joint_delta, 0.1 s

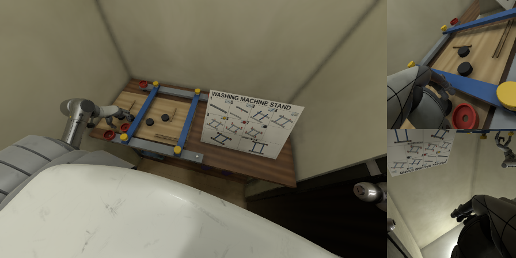R joints -58 13 -18 94 -10 101 -120, 79 -290 192, 44 -35 82, 51 85 9, 104, tips 9 -10 133, 25 112 135, 7 113 135, -11 113 131. L joints -18 35 30 111 65 -78 -39, 367 575 72, 1 0 -100, -91 42 -1, 67, tips 12 -9 134, 26 -93 136, 7 -92 135, -11 -44 71. Torso joints 854. Base. Camera 113 28 719, 49 20 -85, 38 -93 0

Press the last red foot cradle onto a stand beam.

Rt500500500i500500500m500500500r500500500 L505490483474483518487501t500501500i500500500m500500500r500500500 B500500500
